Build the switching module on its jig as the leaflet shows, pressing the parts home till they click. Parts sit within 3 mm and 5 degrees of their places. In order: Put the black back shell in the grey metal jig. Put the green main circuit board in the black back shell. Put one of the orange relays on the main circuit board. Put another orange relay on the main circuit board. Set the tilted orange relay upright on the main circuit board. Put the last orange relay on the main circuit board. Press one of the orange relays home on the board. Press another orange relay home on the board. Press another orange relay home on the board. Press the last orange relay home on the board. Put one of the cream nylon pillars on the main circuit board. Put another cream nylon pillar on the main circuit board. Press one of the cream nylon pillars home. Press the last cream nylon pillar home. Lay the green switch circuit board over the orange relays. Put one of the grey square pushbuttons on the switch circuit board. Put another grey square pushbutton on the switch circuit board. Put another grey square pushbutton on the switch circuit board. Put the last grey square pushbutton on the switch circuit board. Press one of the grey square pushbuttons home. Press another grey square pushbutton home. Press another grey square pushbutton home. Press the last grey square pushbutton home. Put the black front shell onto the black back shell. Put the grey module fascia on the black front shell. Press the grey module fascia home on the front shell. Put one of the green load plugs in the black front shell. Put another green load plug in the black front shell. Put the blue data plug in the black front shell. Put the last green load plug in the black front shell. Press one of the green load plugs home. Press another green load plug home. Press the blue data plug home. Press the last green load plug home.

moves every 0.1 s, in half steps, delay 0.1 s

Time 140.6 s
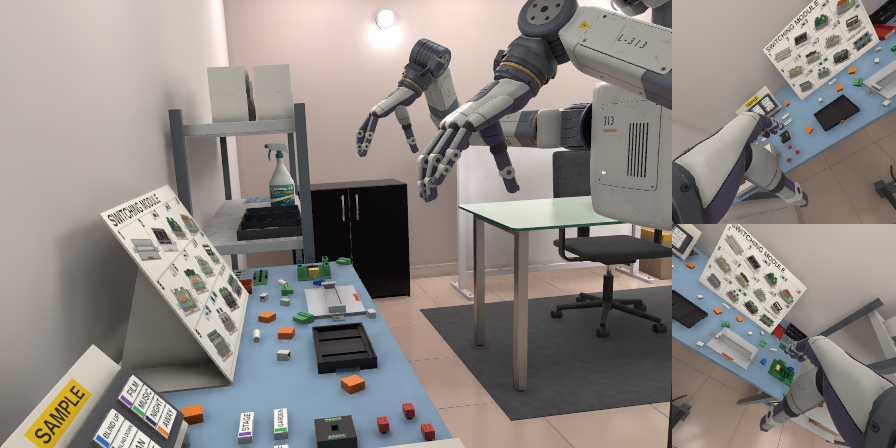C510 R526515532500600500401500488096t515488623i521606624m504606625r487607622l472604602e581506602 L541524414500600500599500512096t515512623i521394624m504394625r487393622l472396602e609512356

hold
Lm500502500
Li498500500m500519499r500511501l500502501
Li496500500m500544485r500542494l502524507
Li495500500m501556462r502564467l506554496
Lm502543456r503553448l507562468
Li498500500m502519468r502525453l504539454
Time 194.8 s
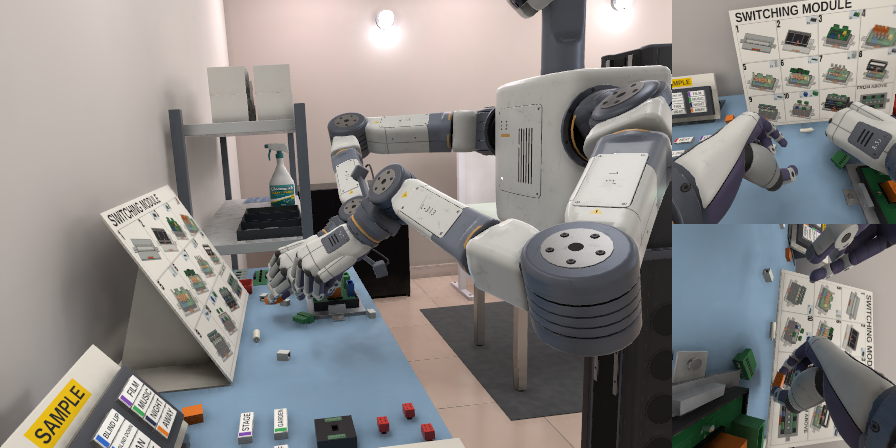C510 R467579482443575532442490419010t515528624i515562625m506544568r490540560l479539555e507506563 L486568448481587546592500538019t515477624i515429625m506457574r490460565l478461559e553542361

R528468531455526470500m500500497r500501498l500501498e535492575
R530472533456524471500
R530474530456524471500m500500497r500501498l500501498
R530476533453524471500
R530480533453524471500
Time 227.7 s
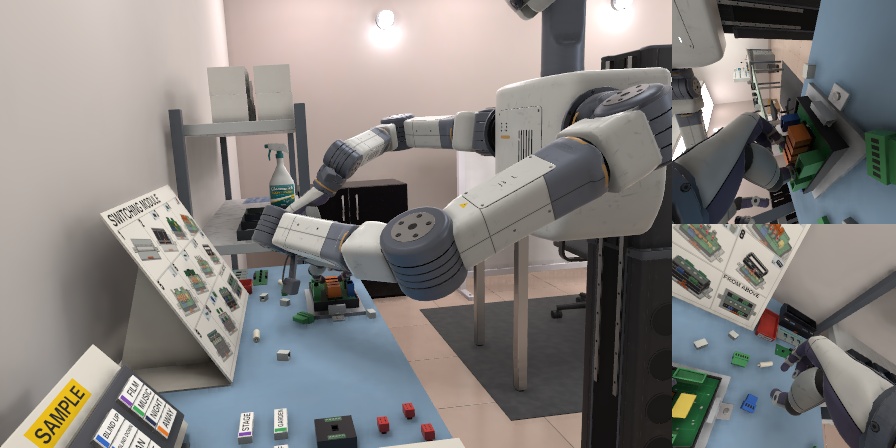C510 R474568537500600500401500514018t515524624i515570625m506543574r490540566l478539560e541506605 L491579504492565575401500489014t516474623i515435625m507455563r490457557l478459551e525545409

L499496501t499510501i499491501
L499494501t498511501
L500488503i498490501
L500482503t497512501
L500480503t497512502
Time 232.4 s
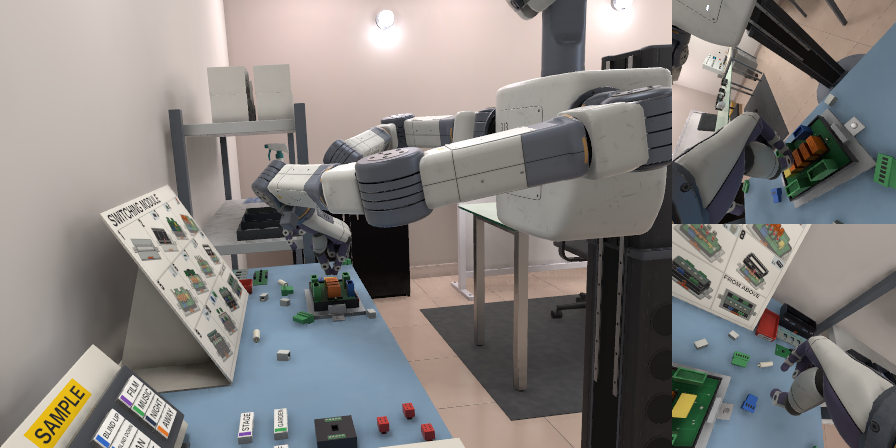C510 R474568537500600500401500514018t515524624i515570625m506543574r490540566l478539560e541506605 L492575500495594533401499487000t514460624i517450625m506456566r490458559l479460554e517524422

L501522501t501495499i501504499
L501524499t501494498i501505498m500500501l500500501
L500528497i501505498
L499532499m500499500l500499500
L499532499m500500499
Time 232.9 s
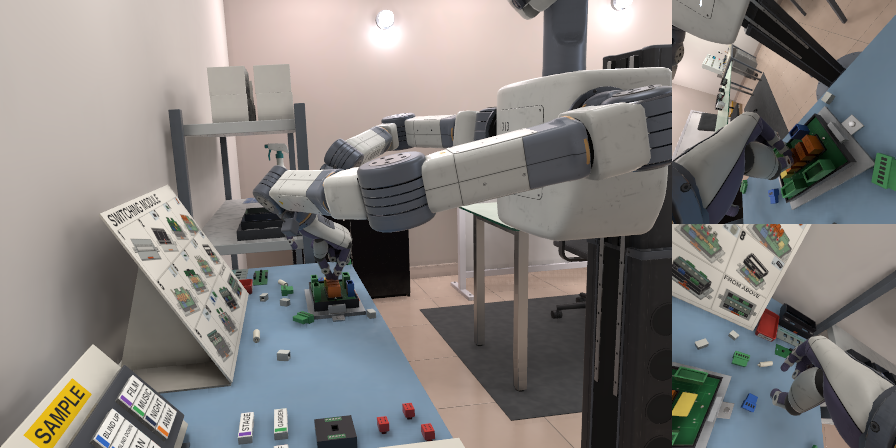C510 R475567537500600500401500514018t515524624i515570625m506543574r490540566l478539560e541506605 L492576501495594534401499487000t513461624i517450625m506456567r490458560l478460554e518526422

Ll501500499
Lt502492498
hold
L497518500
L496504502
L496492502
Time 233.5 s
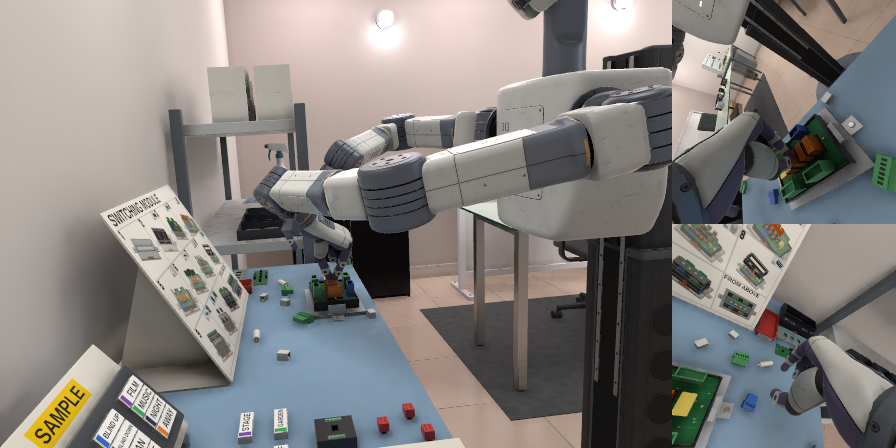C510 R475568537500600500401500514018t515524624i515570625m506543574r490540566l478539560e541506605 L492576500495594533401499487000t514461624i517451625m506456566r490458559l479460553e518526422

L499480499
L502478483e498484479
L504486466
L503502470
L501514487
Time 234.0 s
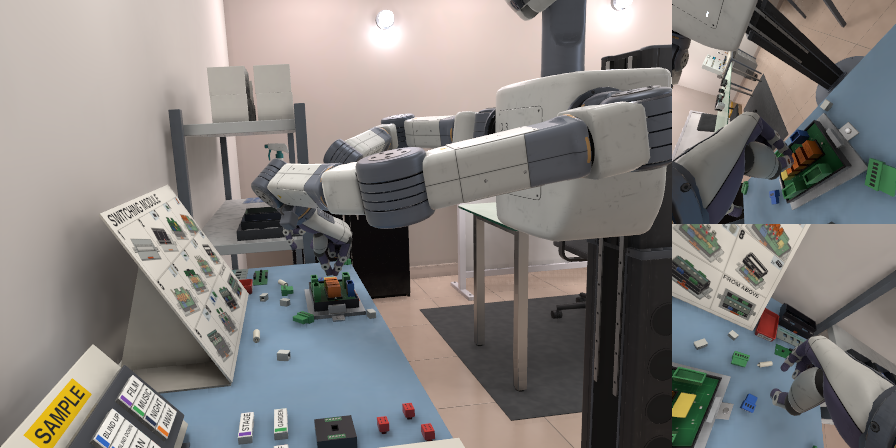C510 R474567537500600500401500514018t515524624i515570625m506543574r490540566l478539560e541506605 L492573496495594533401499487000t514460624i517450625m506456566r490458559l479460553e517524417

L500520500
L500522503t501495499i500504499
L500522500m500500501l500500501
L500524497t502494498i501506498
L500528497499500499500
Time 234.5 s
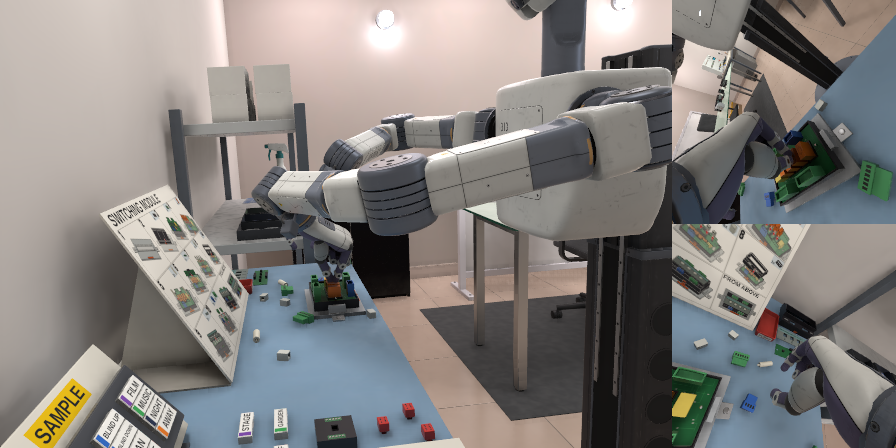C510 R475567537500600500401500514018t515524624i515570625m506543574r490540566l478539560e541506605 L492576496495594533401499487000t513460624i517450625m506456567r490458559l478460554e518526417

L500530497i500503499
L499530499t502491498i501504499
Ll501500500
hold
Lt502493498i500502499m500500501r500501501
L499518499t502494498m500500502r500501502l501501501
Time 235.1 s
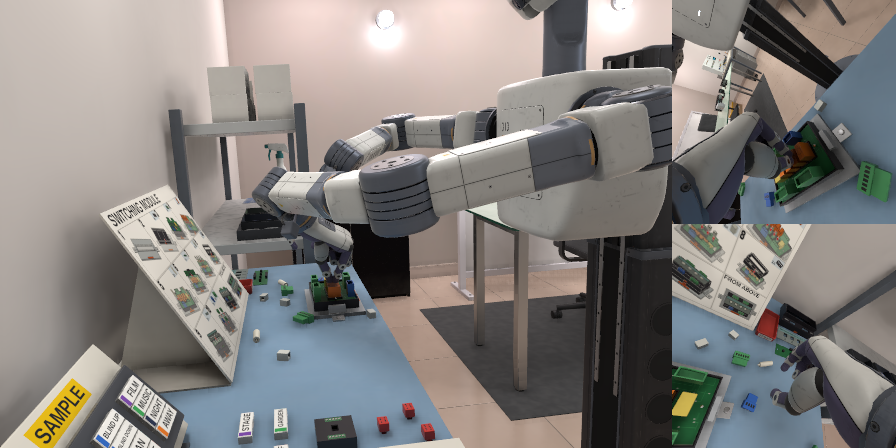C510 R475567537500600500401500514018t515524624i515570625m506543574r490540566l478539560e541506605 L492576496495594534401499487000t513461625i517451625m506456567r490458560l479460554e518526417

L497506500t502491498i501504499
L497492500m500501500r501500500
L499480499m500500499r500500499l500499499e498482496
L503478484m500500498r500499498
L504486469t502494498
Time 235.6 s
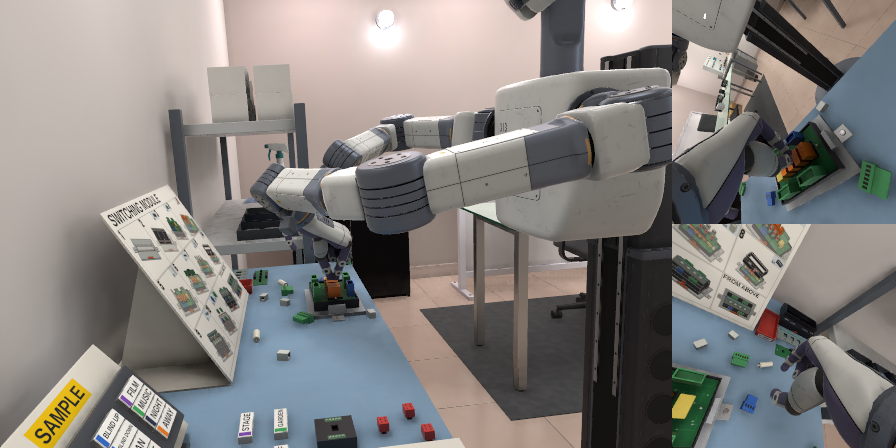C510 R474568537500600500401500514018t515524624i515570625m506543574r490540566l478539560e541506605 L492573494496595532401500487000t514459625i517449626m506456568r490459560l479460554e517524416

L503502470
L499514486m500500501r500501500
L499520499m500500501
L500522503t501495498i500505498
L501522501r500500501l500500501
